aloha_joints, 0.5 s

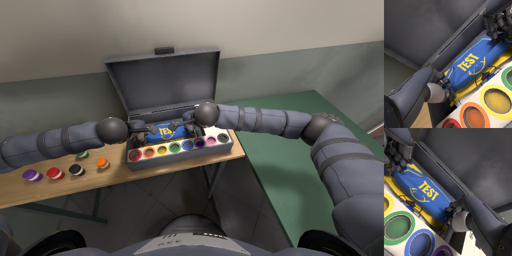R joints 70 25 -86 110 39 -75 65, 500 11 53, -2 0 -100, 92 39 -2, 0, tips 14 51 120, 25 58 127, 4 71 125, -13 59 122, -28 61 109. L joints 63 59 -82 131 35 -79 79, 456 204 53, -2 0 -100, -100 -6 2, 0, tips 17 -46 123, 21 -61 125, 2 -52 126, -13 -51 122, -27 -53 109. Torso joints 691. Base. Head 0 52. Camera 125 0 556, 62 0 -79, 0 -100 0
[1.100, 1.038, -1.429, 2.286, 0.604, -1.373, 1.374, 0.00, 0.017, -0.046, 0.123, 0.021, -0.061, 0.125, 0.002, -0.052, 0.126, -0.013, -0.051, 0.122, -0.027, -0.053, 0.109, 1.219, 0.444, -1.501, 1.916, 0.684, -1.301, 1.130, 0.00, 0.014, 0.051, 0.120, 0.025, 0.058, 0.127, 0.004, 0.071, 0.125, -0.013, 0.059, 0.122, -0.028, 0.061, 0.109, 0.691, 0.000, 0.000, 0.000, 0.000, 0.907]

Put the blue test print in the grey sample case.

[1.088, 1.042, -1.429, 2.292, 0.627, -1.367, 1.376, 0.00, 0.020, -0.078, 0.104, 0.020, -0.043, 0.118, 0.005, -0.041, 0.120, -0.013, -0.051, 0.122, -0.027, -0.052, 0.109, 1.211, 0.445, -1.500, 1.923, 0.712, -1.315, 1.127, 0.00, 0.020, 0.073, 0.107, 0.019, 0.035, 0.116, 0.004, 0.065, 0.123, -0.013, 0.059, 0.122, -0.027, 0.061, 0.109, 0.691, 0.000, 0.000, 0.000, -0.003, 0.907]
